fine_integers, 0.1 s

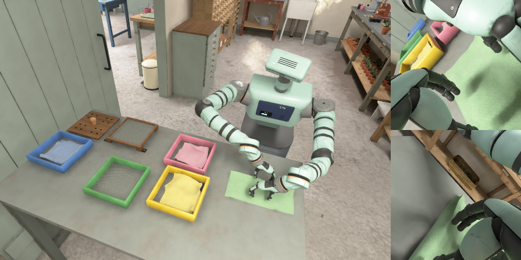R 555 7 44, 0 0 -100, 0 100 0, 52, tips 13 7 105, 18 71 105, 3 72 105. L 653 8 43, -1 0 -100, -1 100 0, 52, tips 13 -7 105, 18 -71 105, 3 -71 105. Base. Camera 1296 -103 858, -74 -23 -63, -33 94 4
55495,725,4373,-28,-31377,-54,5161,1299,720,10462,1815,7130,10514,312,7151,10546,65293,779,4310,88,-31365,15,5168,1261,-704,10475,1782,-7141,10519,342,-7122,10523,0,0,0

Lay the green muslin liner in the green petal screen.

55487,668,3078,-27,-31382,-45,5159,1318,729,10487,1814,7149,10515,314,7170,10549,65341,694,3106,-26,-31415,66,5186,1310,-695,10467,1781,-7161,10519,344,-7141,10526,-19,17,0
